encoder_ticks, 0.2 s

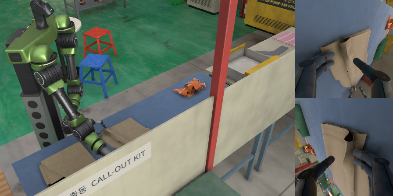R joints 38 27 52 86 -92 83, 620 -379 51, 39 62 -69, -44 -53 -73, 45, tips 0 -32 145, 12 31 146, -12 31 146. L joints -88 7 81 -85 -108 -82, 298 -136 49, 69 21 -70, 63 31 71, 45, tips 0 32 145, 12 -31 147, -12 -30 146. Torso joints 628. Base. Camera 658 -1545 1367, -2 80 -60, 100 0 -4
2483,2359,2639,3029,1004,2991,45,0,-32,145,12,31,146,-12,31,146,1052,2127,2973,1082,816,1116,45,0,32,145,12,-31,147,-12,-30,146,628,0,0,2048

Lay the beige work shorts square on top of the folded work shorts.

2501,2345,2687,3015,986,3025,45,0,-31,145,12,32,146,-12,30,147,1034,2131,2998,1093,802,1098,45,0,32,146,12,-30,146,-12,-31,147,628,0,0,2048
